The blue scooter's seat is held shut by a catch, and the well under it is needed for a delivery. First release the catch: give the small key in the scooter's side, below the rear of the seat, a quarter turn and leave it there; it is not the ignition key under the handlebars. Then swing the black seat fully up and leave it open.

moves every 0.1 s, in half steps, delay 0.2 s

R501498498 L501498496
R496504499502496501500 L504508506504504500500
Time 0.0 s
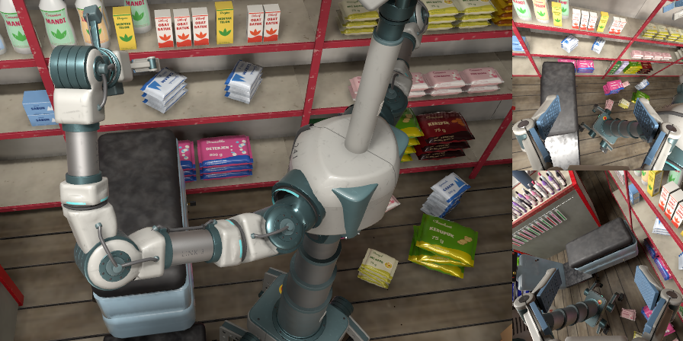C552 R528690554425565487513534593096e618718560 L443670444518565574597475498096e441697357

R487514499504490500500 L510522519509510499500
R474528505506482500500 L511542539516516498500
R461542513507476503500 L509558559521522495500
R456554519507474505500 L510570573524522494500
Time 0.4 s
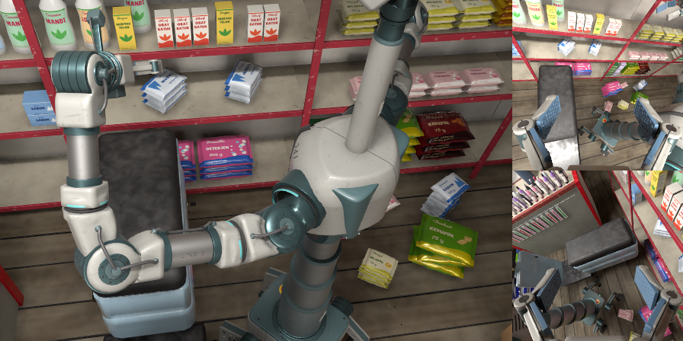C552 R525694554426565484506531595096e617719560 L444675449524560576596475490096e440702356

R456560519506472507500 L511572575527520491500
R459562516505472508500 L515570572530518490500
R462564515505474510500 L518570569531514491500
R463566513503476514500 L518572569532508489500e491556507
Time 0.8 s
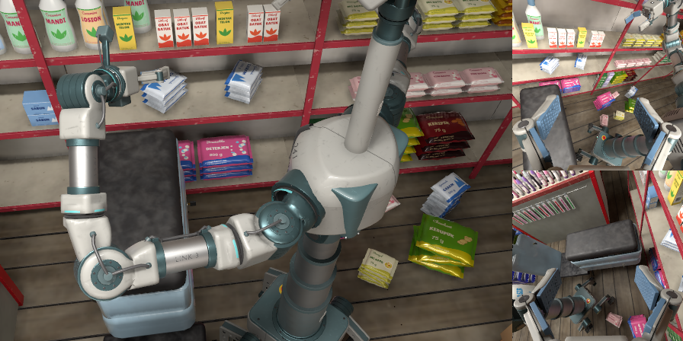C552 R516706558428564473488527596096e615723561 L446689463537546581592473473096e437711357

R463568511501478515500 L514576570535502488500
R466570510499480519500 L511578566536496486500
R469570509498482521500 L508580563534492485500
R471572508498486521500 L504584557529486486500
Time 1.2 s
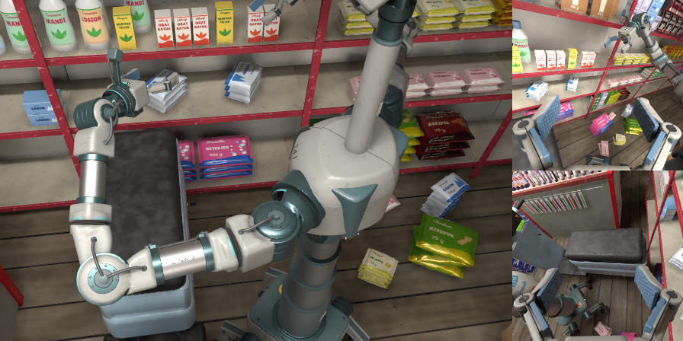C552 R506723562427555459466523591096e613731562 L449707481543519588589474462096e435727360

R474572507498488523500 L499586553527478487500
R476574506497490525500 L496590548522474487500
R479576505497492525500e500536494 L494594543518470488500
R481576504496496526500 L493596536513466488500
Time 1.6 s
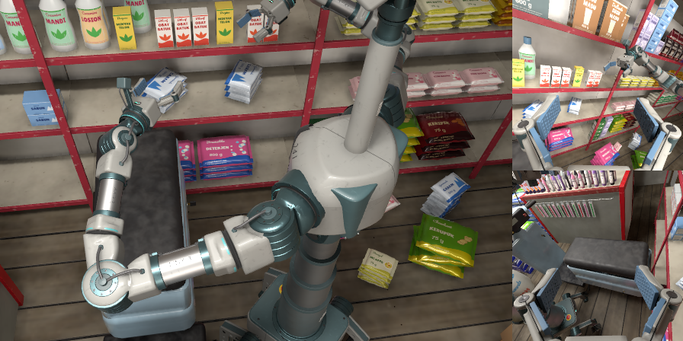C552 R500740564424541450453518586096e613739561 L449727493531498595591472469096e435743363

R484576502496500526500 L491600529508464490500
R487578501496504526500 L494604521504464491500
R489576502496506526500 L493604517499464491500
R491578501497508525500 L496606509492464493500
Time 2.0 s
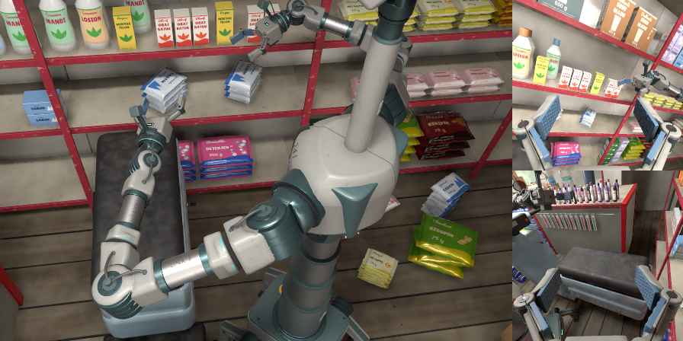C552 R497755565419526448449512585096e614746560 L447746500509490599594468488096e437752366

R494578500498512523500 L501608503488466493500
R496576499498516523500 L503606497485468494500
R499576497498518521500 L507606492481468495500
R501578496499520519500 L514606486479470494500
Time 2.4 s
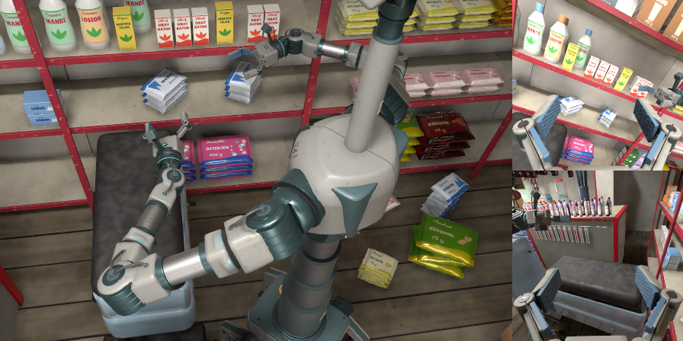C552 R495776566411507455456504589096e615762554 L446772502481498598591463517096e438760372

R503578497500522517500 L518604481477472493500
R506578496499524514500 L522602476474474494500
R509576493499524513500 L527600474474474494500
R512578492498526510500 L533598470472476494500
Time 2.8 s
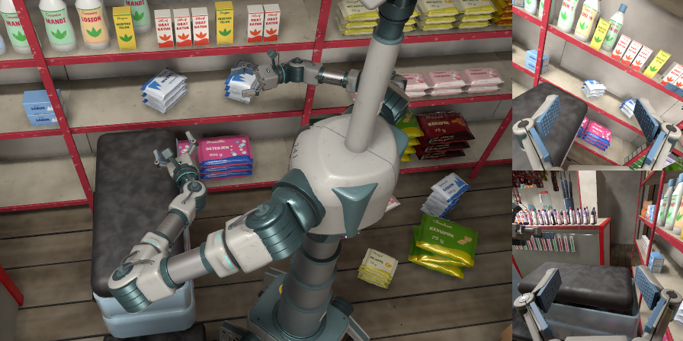C552 R496793566405495470470500596096e616777544 L450795498461515591584464542096e442769377

R513578490499528508500 L536596467470478495500
R513578488500528506500 L542592463468480494500
R516576487499528502500e500552434 L548588461467482491500e525538529
R517574485500528500500e501546432 L551584458467484491500e527534530
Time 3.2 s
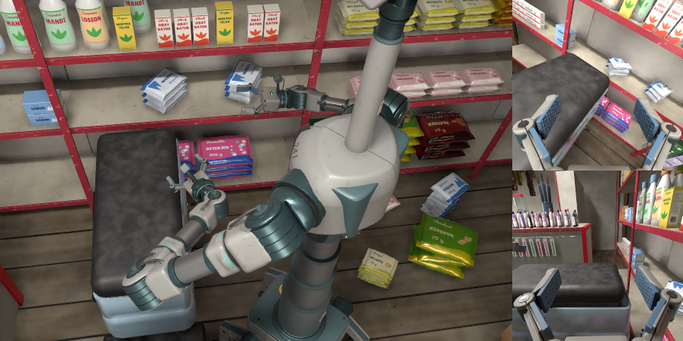C552 R499809565401489488488500599096e617788533 L457814492449533580575471560096e446777381

R519576484499528497500 L556582455467486491500
R521576480499528497500 L559578452465488491500
R520574476500528496500 L565572450463488490500
R521572474498528493500 L569564450463490490500
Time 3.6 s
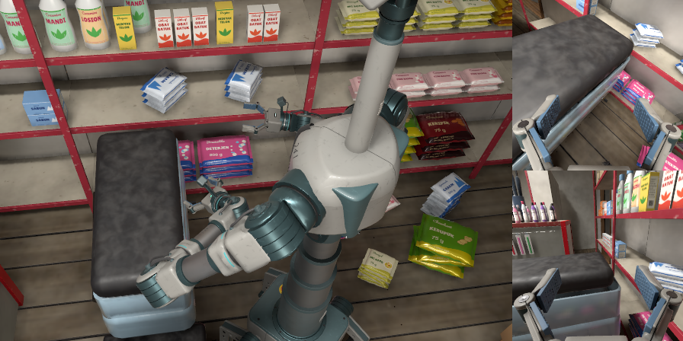C552 R504829561401491511511500599096e617801513 L470835482444557560565486574096e454787387

R522570472497526490500 L572558448464492488500
R519562473497522490500 L565550454468494490500
R515550478497518490500 L551536462476496491500
R510528485498512493500 L531520476485498494500
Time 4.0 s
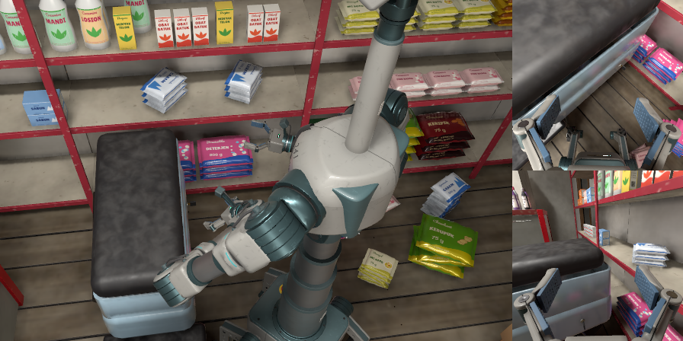C552 R509845555404497529529500596096e615807496 L485848472446574540560501580096e463795391

R503508493 L513508488
L503500497
R499498497
hold
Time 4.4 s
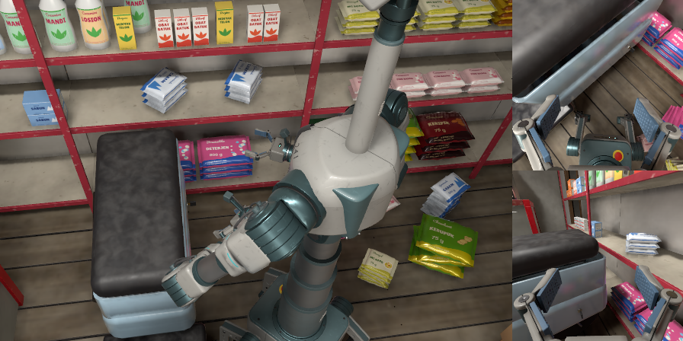C552 R510849553406500534534500594096e614808492 L489851469447578534560505580096e465797392

hold
R501494498
R501492496 L499496497
hold
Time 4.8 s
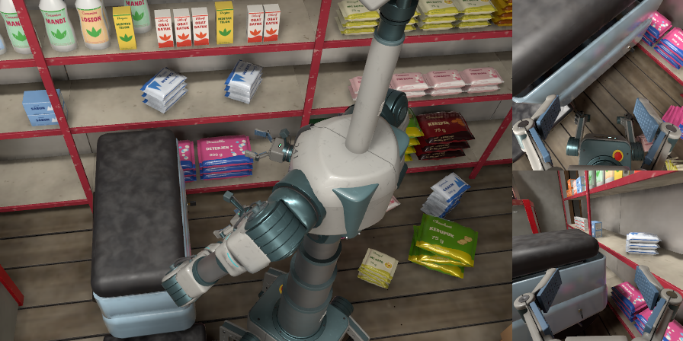C552 R510849553406500534534500594096e614808492 L489851469447578534560505580096e465797392

L499496497
hold
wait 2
R499496497 B498497507
B495492520
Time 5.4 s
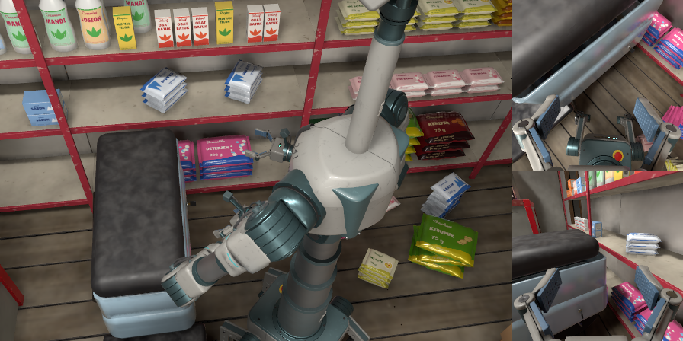C552 R511849553406501534534500594096e614808491 L489851469448578534560505580096e465796392

B492485534
B489479547
R507498505499500502500 B486474559
B485471567
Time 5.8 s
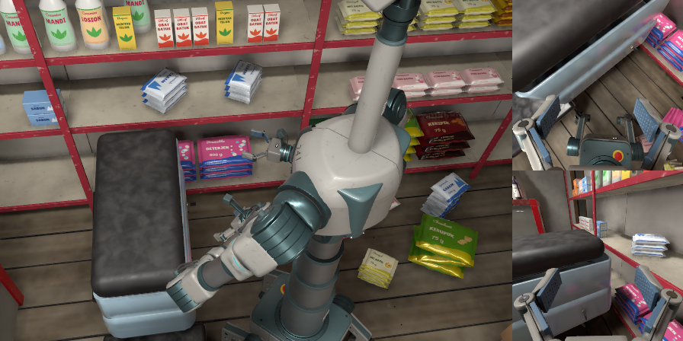C552 R506848551404501529529500596096e614808496 L490851466446578532555504583096e471796388

B484469571
B484469572
B484471569
B486474563
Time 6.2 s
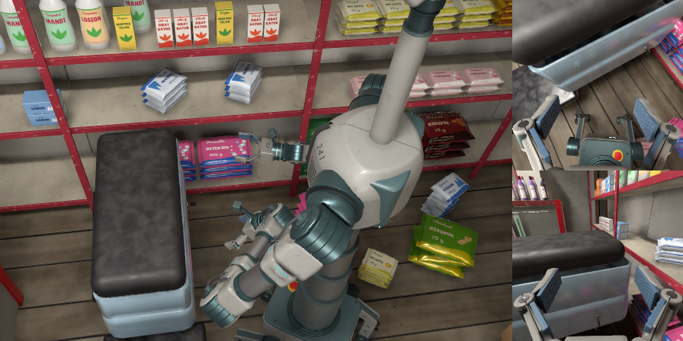C552 R497849546401500510510500599096e613808512 L497851459441578521538505592096e493797379

B488477554
B490482541
B493489527
B497495512
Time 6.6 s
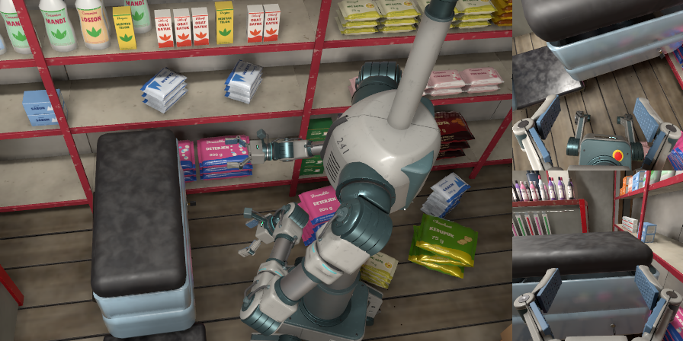C552 R488849539400500491491500600096e608808527 L505851454438578509520505598096e516796373

hold
hold
hold
hold
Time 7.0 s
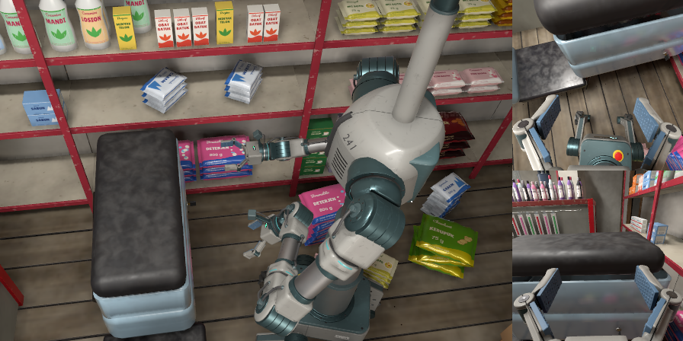C552 R486849537401500486486500599096e607808531 L507851452437578506515505599096e522796372

hold
hold
hold
hold
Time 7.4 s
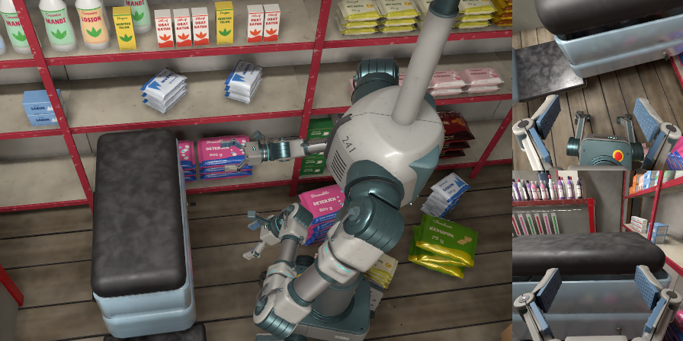C552 R486849537401500486486500599096e607808531 L507851452437578506515505599096e522796373

hold
hold
R501500498 L501500498
R501506498e498512495 L501506498e503512499
R501512498e499522491 L503514499e505522498
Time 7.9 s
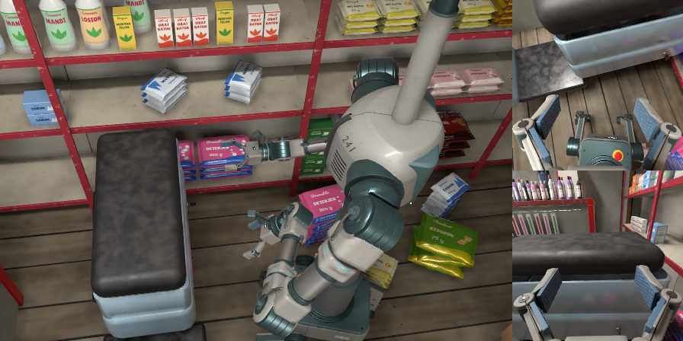C552 R486849537401500486486500599096e607808531 L507851452437578506515505599096e522796373

R503520499e499528491 L503522499e504528500
R503526499e499532491 L501528498e503532499
R501534498e499540491 L501534498e503540499
R501538498e497544492 L501540496e503546497
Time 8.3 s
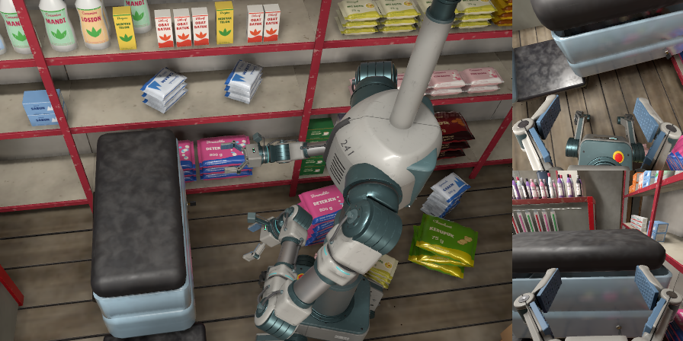C552 R486853537401500486486500599096e607812529 L507855452438578506515505599096e523800373

R501544498e495546490 L503546499e505548498
R503548499e494546489 L503548499e506548500
R503546499e495544492 L503546499e504546500
R501540498e498542495 L501540498e503544499
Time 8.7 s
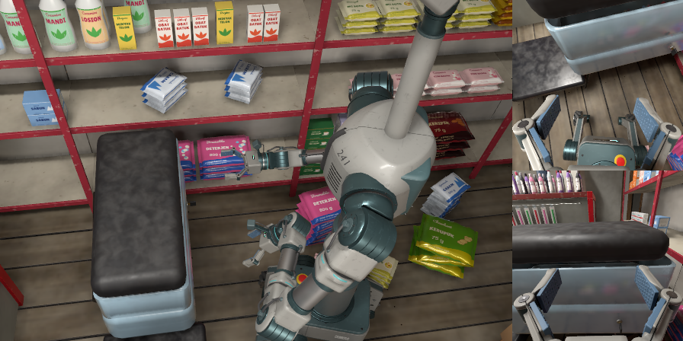C552 R487865537401500486486500599096e606823527 L507866452438578506515505599096e524812373

R501540498e496542494 L501540498e501544498
R501540498e498542495 L503542499e501544498
R500536500e499542497 L503538499e501544498
R502536501e499542497 L501536498e501544498
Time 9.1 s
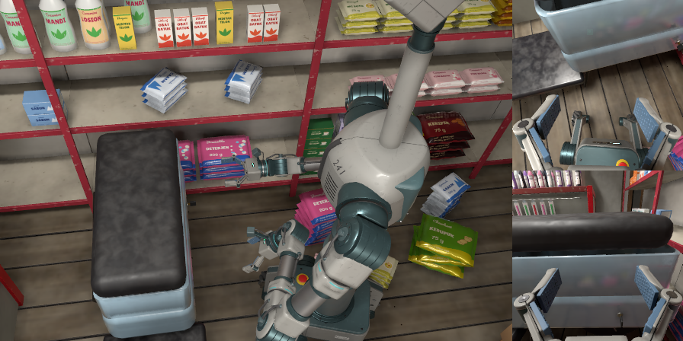C552 R487874536401500486486500599096e605833525 L507876452438578506515505599096e525822372

R503538499e501542496 L501536498e501544498
R501540496e500542496 L503540499e500546500
R501540498e498542495 L503544499501500498500e502546501
R503538499e498542495 L501540498e501546498
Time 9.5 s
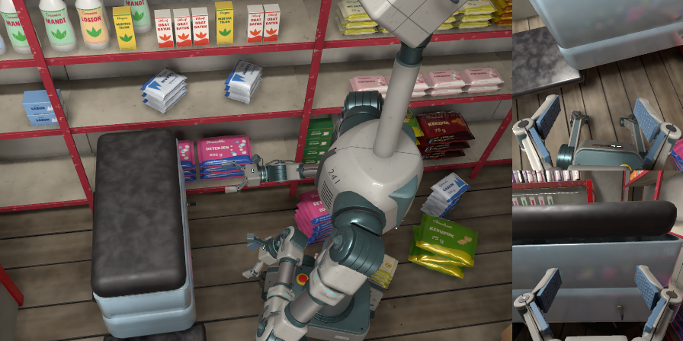C552 R487883537401500486486500599096e605842525 L508885452438578506515505599096e525832372

R503538499e501542498 L501538498e500546500
R501540498e499542497 L503540499e500548500
R501540498e498542495 L503540499e502548501
R503538499e500542496 L501538498e502548501
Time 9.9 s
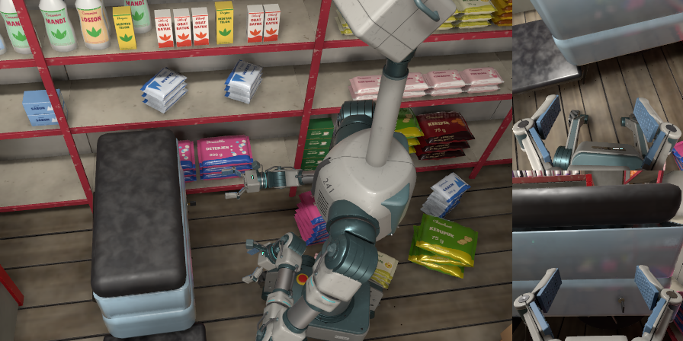C552 R487893537401501486486500599096e605851524 L508895452438579506515504599096e525842372

R503540499501500498500e499542497 L501540498e500548500
R501540498e499542497 L503540499e499548502
R500540500500500500500e495542496 L503542499e501548503
R502538501e495542496 L503540499500500500500e502548501
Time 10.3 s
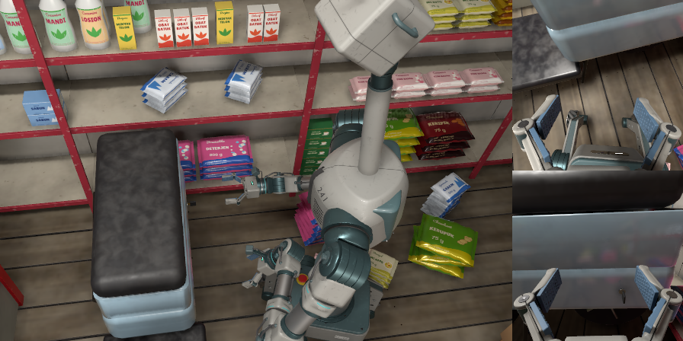C552 R487902536401502486486500599096e605860523 L508904452438579506515504599096e525853372

R503540499e498542495 L501540498e502548501
R503542499e496542494 L501542498e502548501
R501538498e497540497 L501538498e500548500
R501536498e497540497 L500536500e500548500
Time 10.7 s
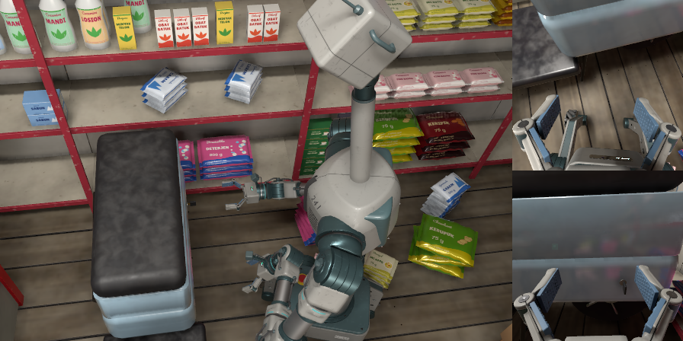C552 R487912537401501486486500599096e605869522 L508913452439579506515505599096e526863371

R501536498e497540497 L500538500e502548501
R501538498e495540496 L503538499e502548501
R502540501e496540494 L503540499e502548501
R502540501e494542493 L501540498e502548501
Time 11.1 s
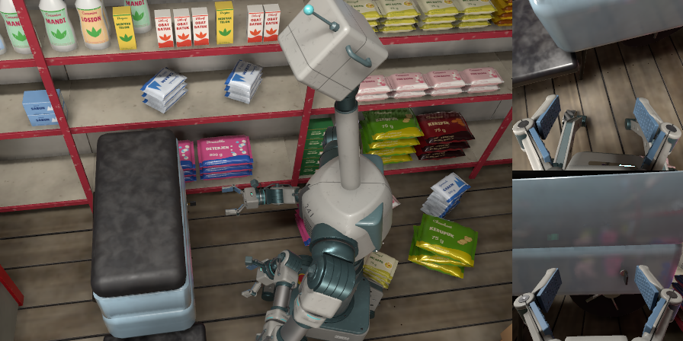C552 R487919536401501486486500599096e604876522 L508921452439579506515505599096e526871371

R501536498e495540496 L500540500e502548501
R499534497e495540496 L500536500e502548501
R500536500e494540493 L501536498e502548501
R500538500e494540493 L501538498e504548500
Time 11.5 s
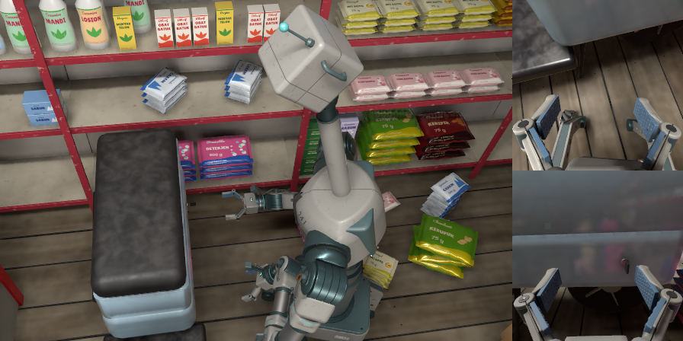C552 R487929536401501486486500599096e604887520 L508931452439579506515504599096e526884371

R500534500e493540495 L498536499e504548500
R498528499499500502500e497538497 L498530499e504548501
R498522499e499538497 L500524500499500502500e504548501
R498516499e498528495 L500518500e504536501
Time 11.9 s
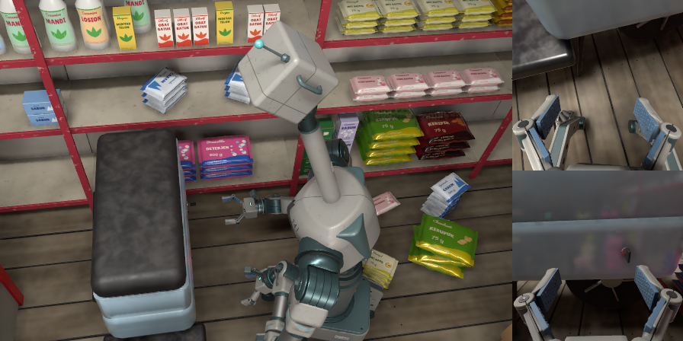C552 R487937537401501486486500599096e603893519 L508938452439579506515504599096e527892371

R500506500501500503500e496516494 L498510499e506520500
R500500500 L498502499501500503500e507506498
R500498500
hold
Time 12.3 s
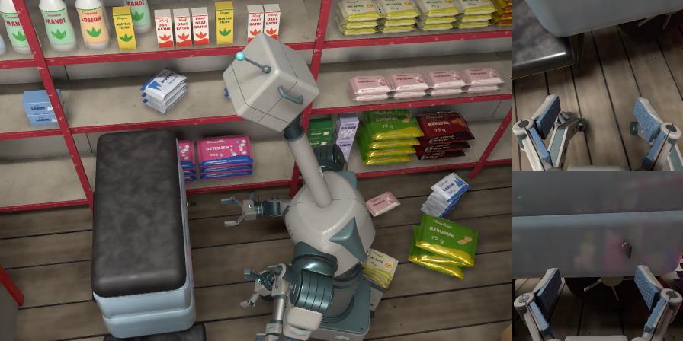C552 R486940537401500486486500599096e603899518 L507942452438578506515505599096e528899371

R503500499
hold
R503500499500500500460
R491502512500500500460
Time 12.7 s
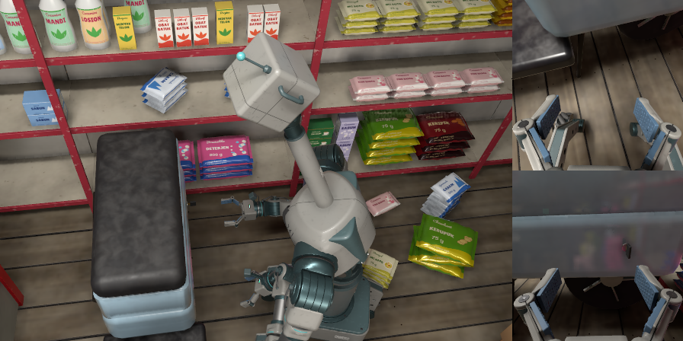C552 R486940537401500486486500599096e603899518 L507942452437578506515505599096e529899371

R474504528500502500460
R456510547500502500460
R444514560503502499475
R433514557
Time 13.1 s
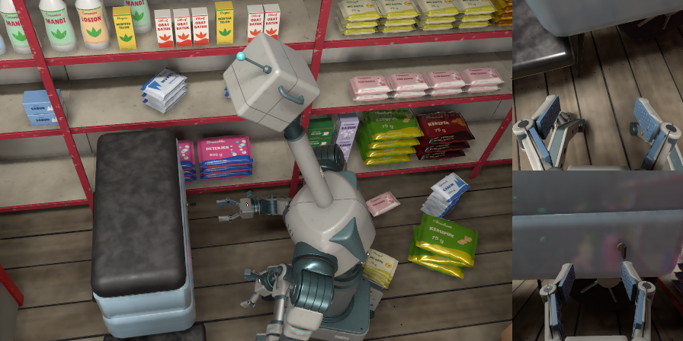C552 R482941541401500487487500599054e600900520 L507942452437578506515505599096e529899371

R424508541
R428502519
R440498507
R456498498
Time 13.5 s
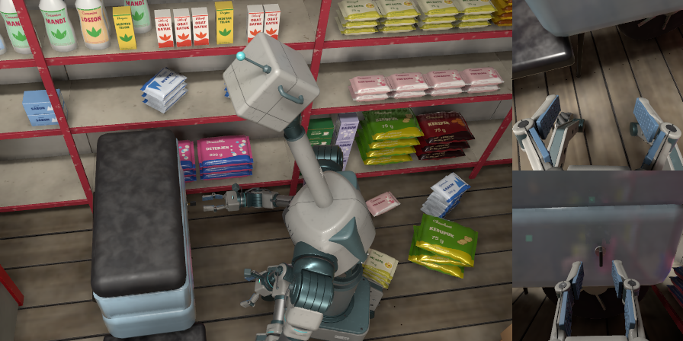C552 R465944551401499487487500599040e580904529 L507942452437578506515505599096e529899371

R467498496
R480496496
hold
R501496498
